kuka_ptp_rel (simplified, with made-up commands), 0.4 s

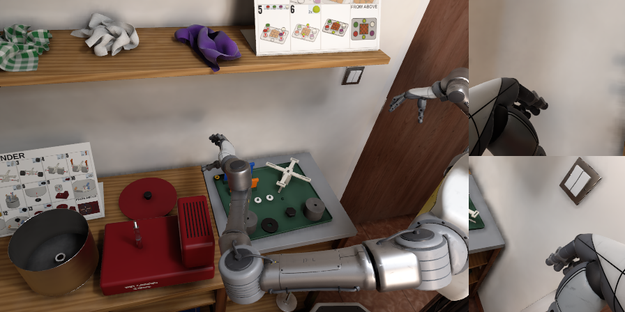R joints -25 63 51 135 78 -89 17, 368 -566 1152, 0 0 -100, 100 0 0, 104, tips 9 -10 133, 25 112 135, 7 113 135, -11 113 131. L joints 55 52 -69 96 -5 -29 38, 795 158 1078, 77 13 -62, -42 84 -35, 104, tips 9 10 133, 25 -112 135, 6 -113 135, -11 -113 131. Torso joints 810. Base. Camera 161 806 1915, 46 -57 -67, -73 -68 7

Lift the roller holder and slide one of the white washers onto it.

R: PTP_REL {A1 0.00, A2 0.04, A3 0.01, A4 0.12, A5 -0.01, A6 -0.04, A7 0.13}
L: PTP_REL {A1 -0.07, A2 0.05, A3 0.06, A4 -0.01, A5 -0.04, A6 0.09, A7 0.03}
SET_base({forward -5.9, left -34.4, turn_left 0.48})
